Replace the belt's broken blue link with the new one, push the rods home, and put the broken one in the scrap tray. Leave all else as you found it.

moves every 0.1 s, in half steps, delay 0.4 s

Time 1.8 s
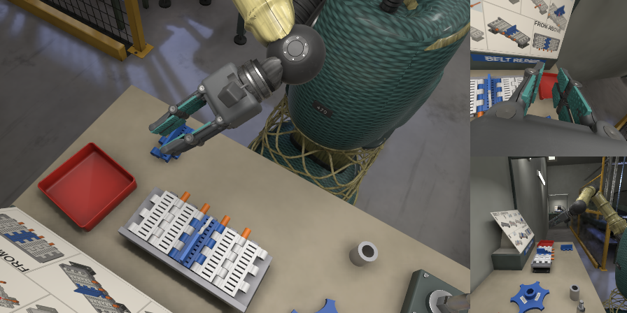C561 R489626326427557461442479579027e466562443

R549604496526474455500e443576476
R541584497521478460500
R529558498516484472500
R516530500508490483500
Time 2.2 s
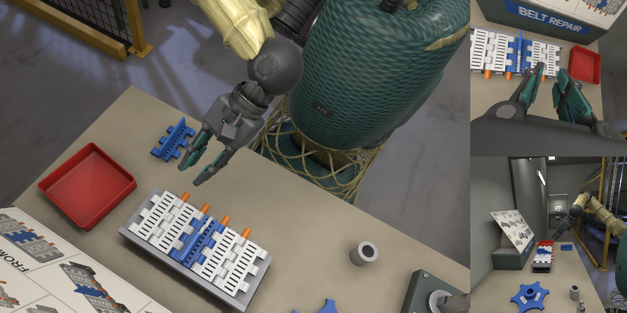C561 R500650325460584464422489562027e454576439

R508512499
hold
hold
hold
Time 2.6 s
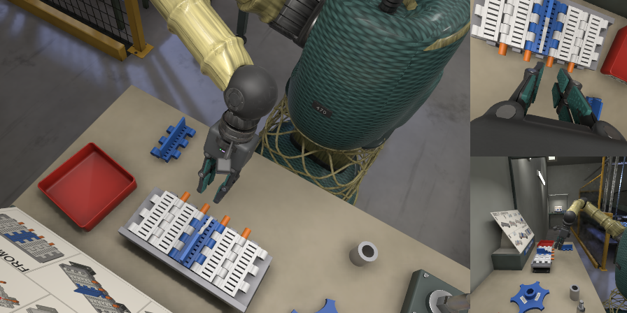C561 R507663324483594471414499551027e447587436

R497522494500498500500
R491544489
R492552487
R495542491
R499524496
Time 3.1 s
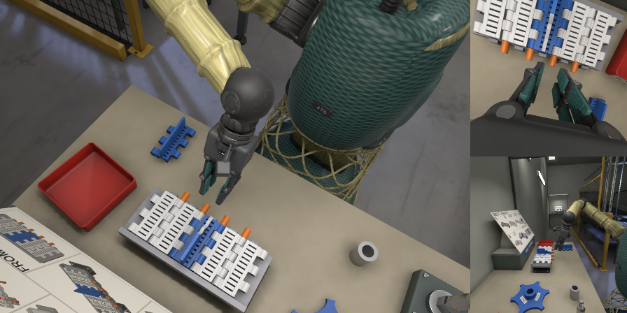C561 R507664324484594471413500550027e446588435

hold
R500502500
hold
hold
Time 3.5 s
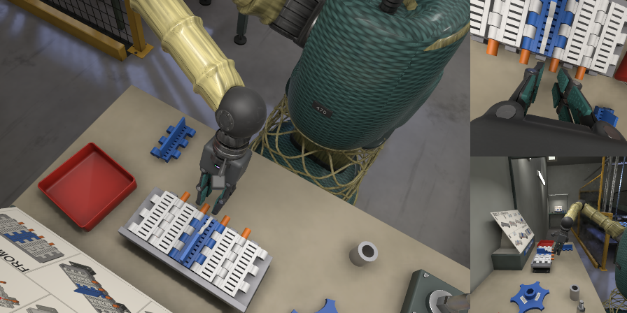C561 R505674322484594471413500550027e445591432

hold
R500498500500500500473
hold
R502500500
hold
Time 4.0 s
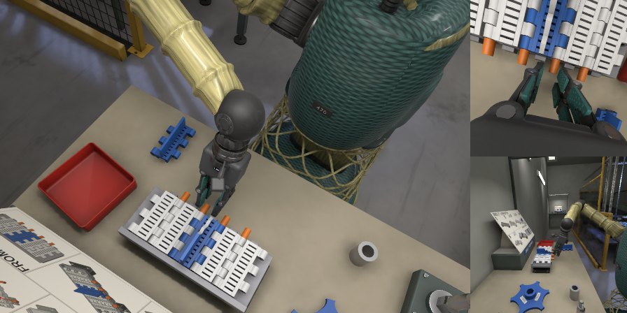C561 R505674322484594471413500550027e445592431

R507500511
R517500528
R524498545
R531498556e497496526
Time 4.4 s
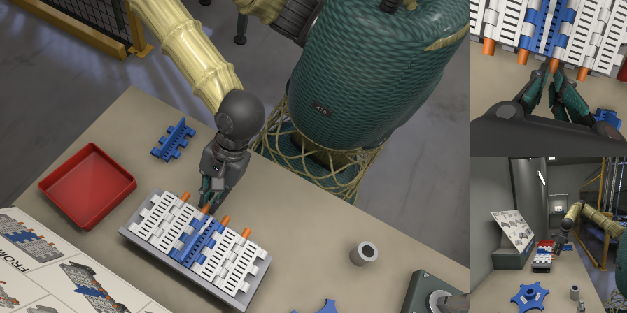C561 R505674322484594471413500550012e445591432

R535498561
R536500563
R536498561
R531498554
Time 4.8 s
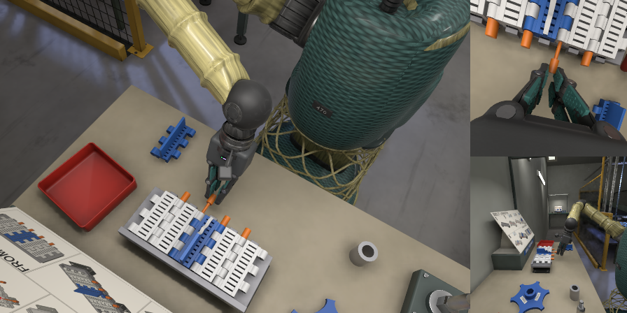C561 R510674331484594471413500549012e444590436

R523490541
R511472524
R491466511
R465474506e487518541
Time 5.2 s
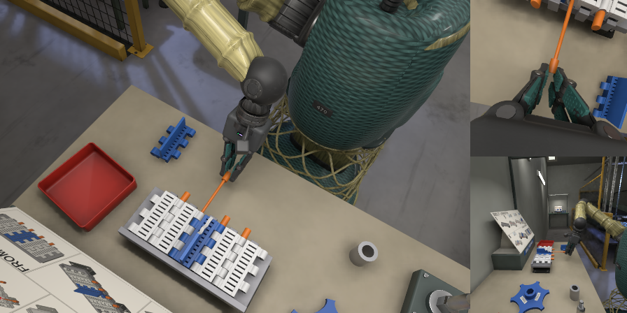C561 R517674344484594470413500550012e445588443

R440486498e478534546
R419494484e477538541
R412500464e479536525
R414506449e483530504
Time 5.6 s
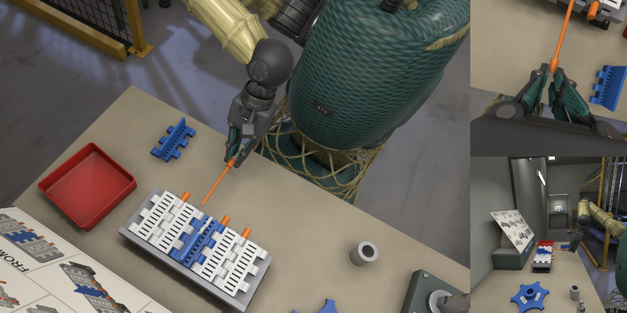C561 R515669348484594471413500550012e444588450

R425508444
R440508450
R460510467
R480514483
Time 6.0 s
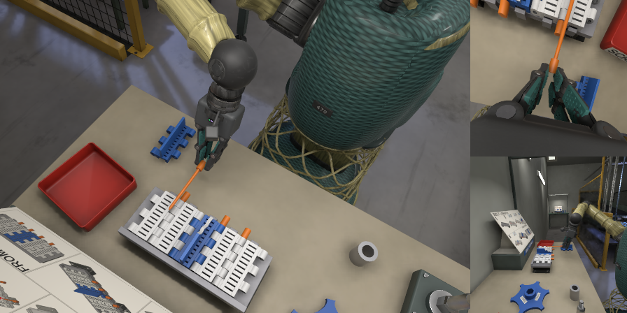C561 R497668341485595471413501549012e439596456

R495512495
R500506498
hold
hold
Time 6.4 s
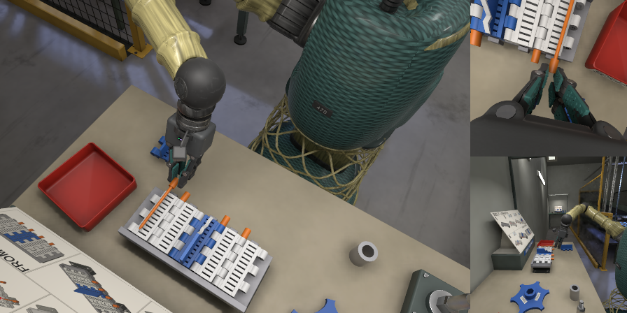C561 R487671334484594471413500550012e438599453

R502500500502498500500
hold
hold
hold
R500500500500500500515
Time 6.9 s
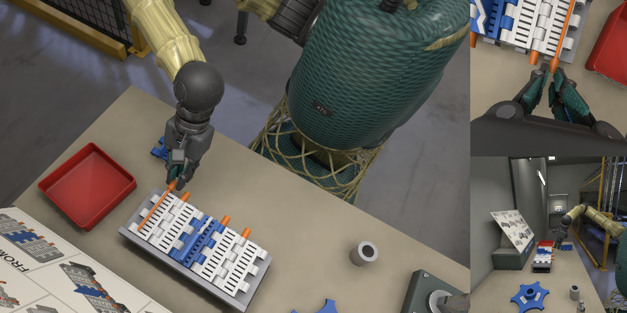C561 R487671333484594471413500549012e438599453

R500500500500500500512
hold
hold
R507496509
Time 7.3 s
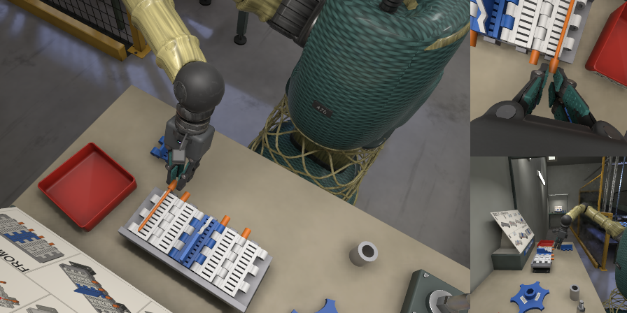C561 R487671333484594471413500549013e438599453

R517490526
R528486532
R536484521
R549488496
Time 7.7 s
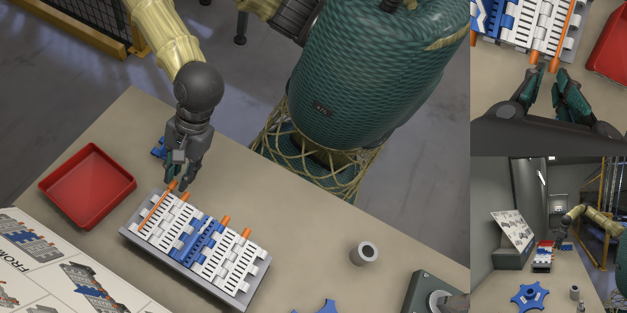C561 R488671334484594471413500549024e438598454

R564494470e518472436
R577498453e523468412
R579498448e532464405
R577498449e534466412
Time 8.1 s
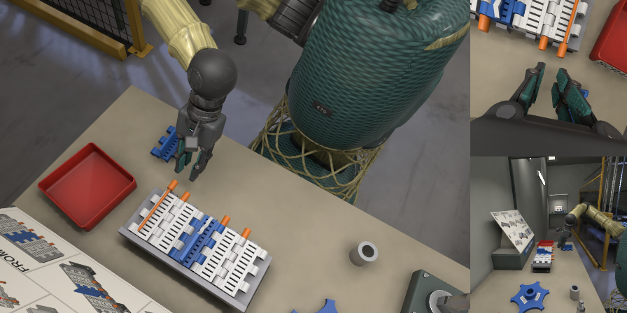C561 R495668338484594471413500549024e440595454

R569502452
R548506458
R519514464
R496522469
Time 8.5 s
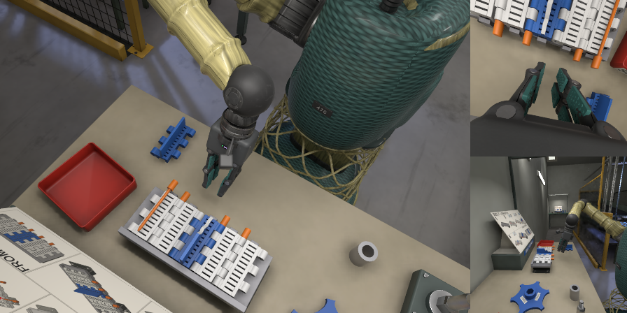C561 R512668328483594472413499549024e447587434

R486528468
R487522474498500500500
R494510487
R498502498
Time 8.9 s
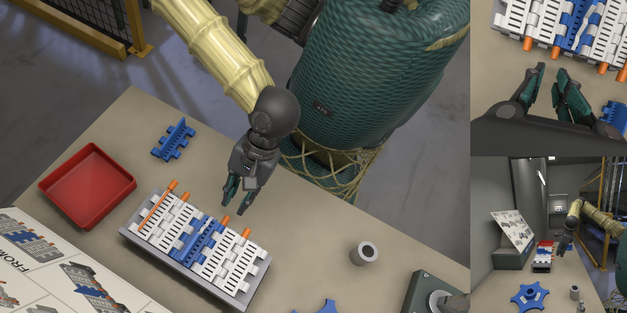C561 R517672318484595472413500549024e450586423

hold
hold
hold
R500498500500500500476
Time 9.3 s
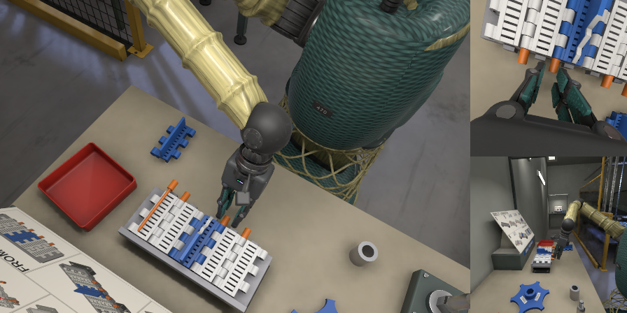C561 R516674316484594471413500549024e450588420

hold
hold
hold
R503500504
R512500520
